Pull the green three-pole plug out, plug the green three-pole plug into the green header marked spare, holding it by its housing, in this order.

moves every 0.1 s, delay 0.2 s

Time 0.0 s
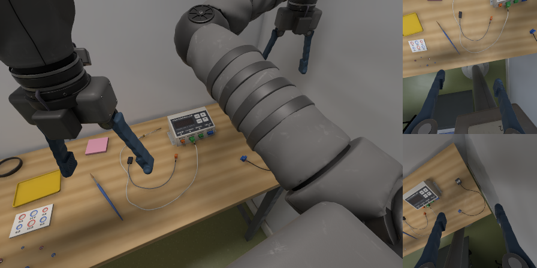C546 R563574387500600500600500504124e501532335 L459574297500600500600500504124e384515260

hold
R501500500
R503501500501502500500
R509503500503506499500e501508503
R515505500505510499500e502514506
R522507500507514498500e504522508
R529507500510517497500e506527510
R536506500513521496500e507533511
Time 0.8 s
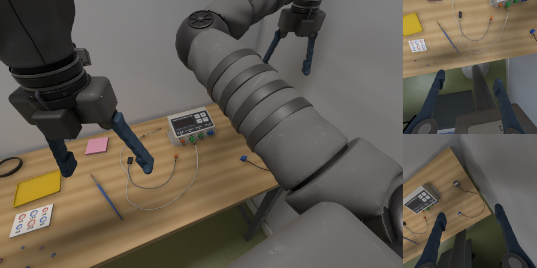C546 R566575387501600504600499497124e502534336 L459574297500600500600500504124e384515260

R541502500517523494500e509539512
R546496500520525492500e511546512
R548487499524525490500e513552510
R548477499528524487500e516557509
R544465498532521484500e518561506
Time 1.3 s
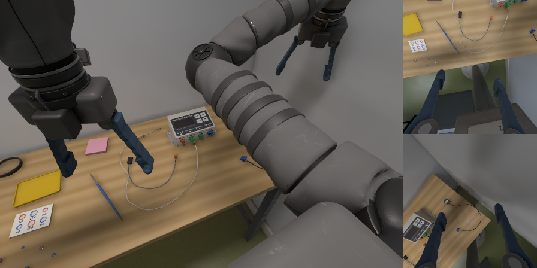C546 R583576387513596524593496464124e505548341 L459574297500600500600500504124e384515260

R544444498536519480500e526564505
R504500498500500500497
L502500500
R505502497 L501500499
hold
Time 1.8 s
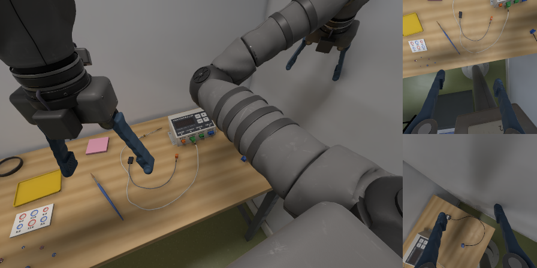C546 R588574388522590539587500450122e507560341 L460574297500600500600500504124e385515260

R505502498 L500500500
hold
R505501498499500500500e509511504
Re516520506
Re521526508
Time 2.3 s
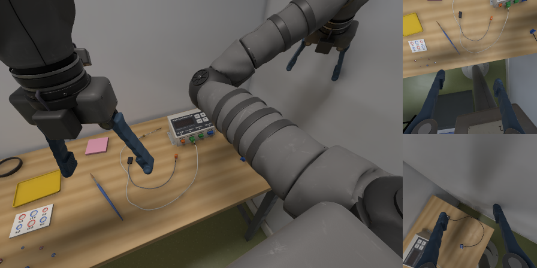C546 R588574387523589539587499451116e506561341 L459574297500600500600500504124e385515260

Re522526507
R504501499e522523506
R502502500500499500460e518520504
R494506504501498501460
R482512510504496502460
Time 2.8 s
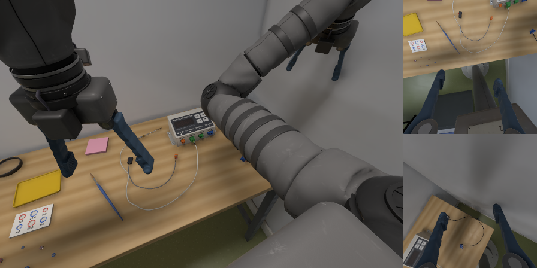C546 R588574387523589538587499450116e513570343 L459574297500600500600500504124e385515260

R465521519507493503500
R452525524510491504500
R445528526512489504460
R442528525513488505460
R441528524513487505460
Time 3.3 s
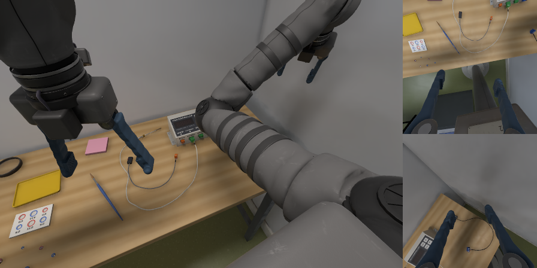C546 R576581394517586548590506457077e509579340 L459574297500600500600500504124e385515260

R440528521512487504460e479538465
R440529518512486504500e483541463
R439529514512485503500e488544460
R439530508511484502500e498550458
R439530502511483501500e511559456
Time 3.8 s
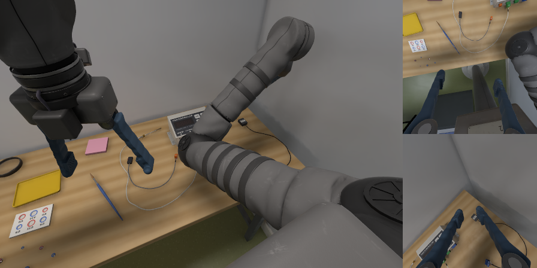C546 R551593403502576564596517477032e498595325 L459574297500600500600500504124e385515260

R440531493509482500500e524564454
R442531484508481499500e534563453
R445530474506481497500e541559453
R449530466505481496500e547554453
R455530458503482494500e549546455
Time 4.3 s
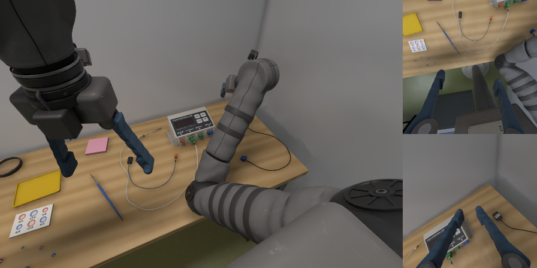C546 R525606402485567573598518504032e503619306 L459574297500600500600500504124e385515260

R459530453501483494500e548538457
R463529449499485493500e540529457
R467527447499486492500e530522458
R473524449498488492500e529517463
R478521455498490493500e525513469
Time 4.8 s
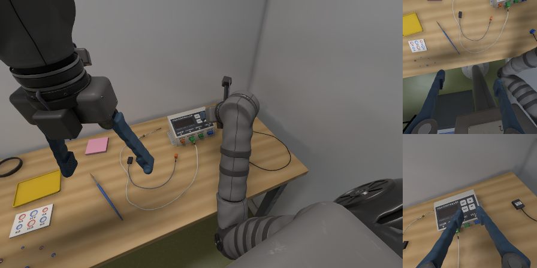C546 R506618383474566570596508527032e522639286 L459574297500600500600500504124e384515260

R484517465498493494500
R489513474498495496500
R494507485
R498503493499498499500
hold
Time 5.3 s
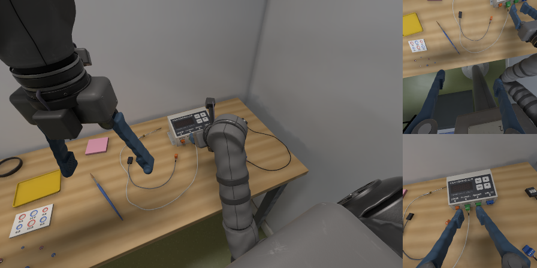C546 R498626366473570566592500538032e531644273 L459574297500600500600500504124e385515260

hold
R500502502
R497510505
R494520510499501500500
R491528514498501500500
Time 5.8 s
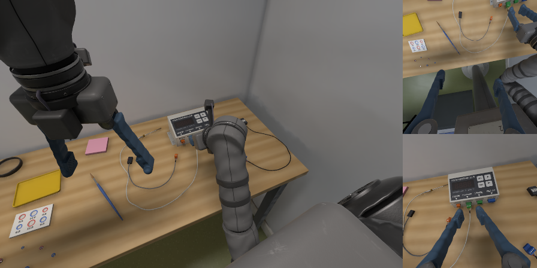C546 R497626365472570565592500540032e531644271 L459574297500600500600500504124e385515260

R490531516
R492528514
R494523512
R496516508500500500500
R497510506
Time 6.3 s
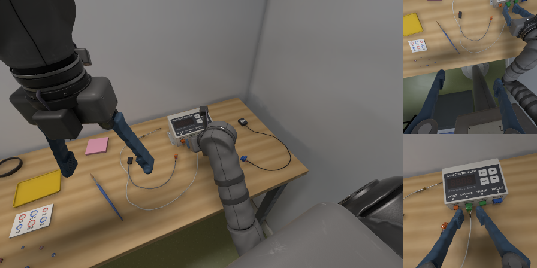C546 R494638371473572564592500539032e538645272 L459574297500600500600500504124e385515260

R499505503
R499503501
hold
hold
R500500500
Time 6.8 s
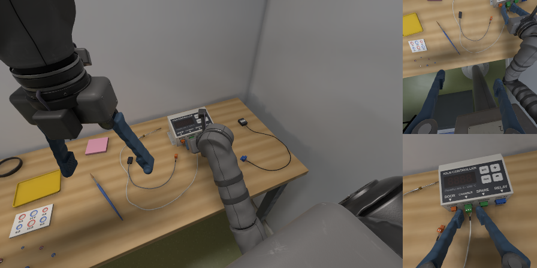C546 R493641373473572564592500539032e540645273 L459574297500600500600500504124e385515260

R500500500500500500468
hold
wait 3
R500500500
hold
hold
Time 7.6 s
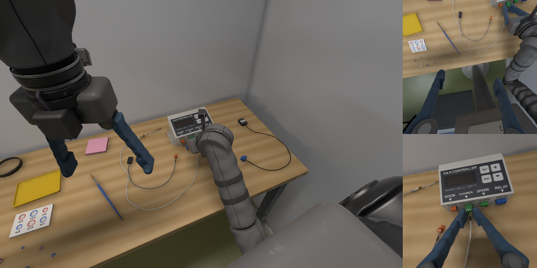C546 R493642373473572564592500539013e540645272 L459574297500600500600500504124e385515260

R502500497
R503500494e506501497
R505500490
R507500487 L500499499
R509500486
R512500492
R518501502
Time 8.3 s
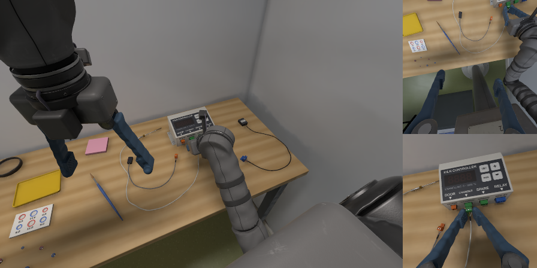C546 R494642371473572564592500539013e542646271 L459574297500600500600500504124e385515260

R525500509
R523500513
R516500513
R507500510
R502500507
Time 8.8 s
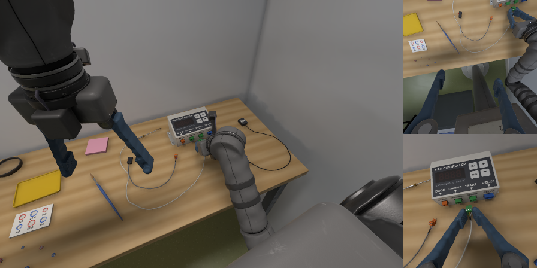C546 R502642372473572564592500539013e547646270 L459574297500600500600500504124e384515260

hold
hold
hold
R499500503
R497500506
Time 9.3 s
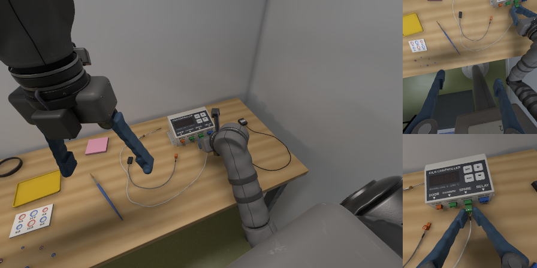C546 R503642374473572564592500539013e548646272 L459574297500600500600500504124e384515260

R496499510
R495499511
R495500513
R494500515
R495500514
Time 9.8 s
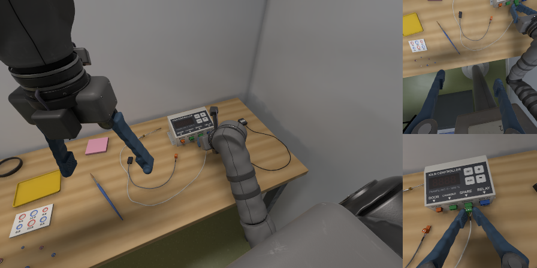C546 R502642377473572564592500539013e547646275 L459574297500600500600500504124e384515261

L500501501
hold
hold
R496500511
R496500510
R498500505
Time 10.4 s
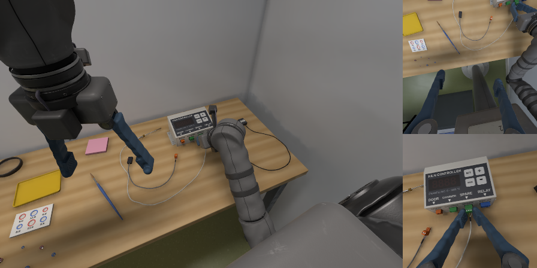C546 R502642378473573563592500539013e546645277 L459574297500600500600500504124e384515261

R500500500
R501500499
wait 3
R500500499500500500518
R500500500
hold
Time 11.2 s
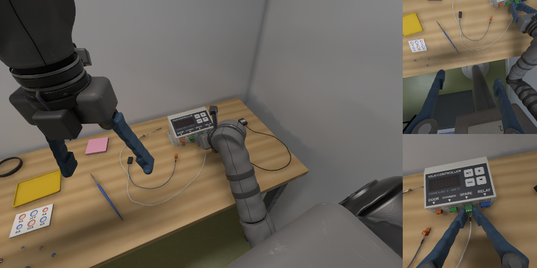C546 R502642378473572564592500539013e546646275 L459574297500600500600500504124e385515260

R500499500
R501495497
R503488493
R506477487
R508467483
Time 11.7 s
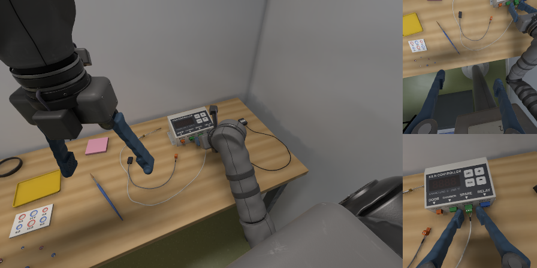C546 R502641377473572564592500539031e546646275 L459574297500600500600500504124e385515260

R508460481
R507459482
R506466486e465492510
R504476490
R503487495
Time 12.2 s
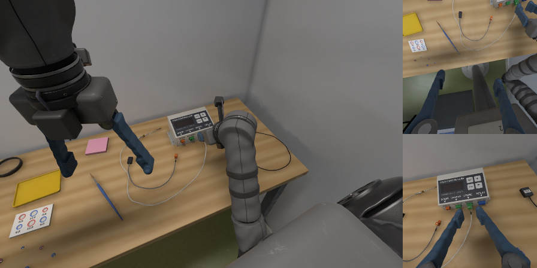C546 R505626370473572564592500539031e537644276 L459574297500600500600500504124e385515260

hold
hold
hold
hold
hold
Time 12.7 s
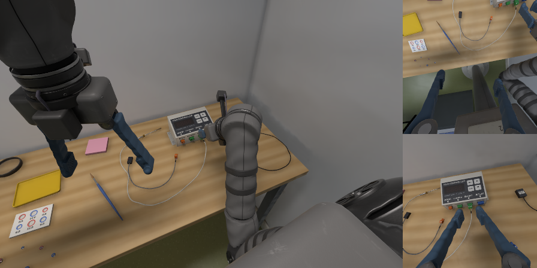C546 R506622368473572564592500539031e529643278 L459574297500600500600500504124e384515260

hold
hold
hold
hold
hold
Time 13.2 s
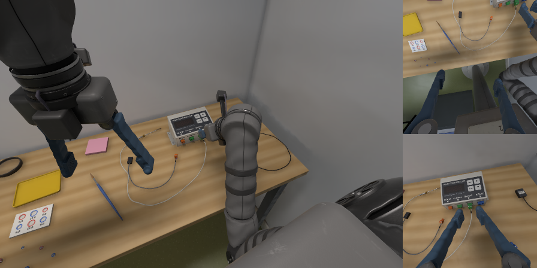C546 R506622368473572564592500539031e529643278 L459574297500600500600500504124e385515260

hold
hold
hold
hold
hold
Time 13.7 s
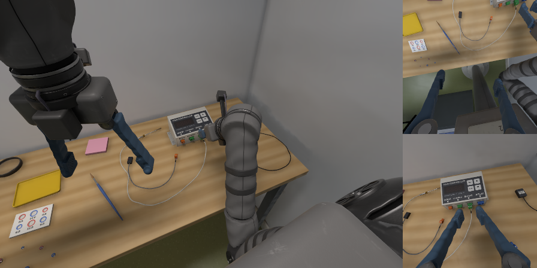C546 R506622368473572564592500539031e529643278 L459574297500600500600500504124e385515260

done
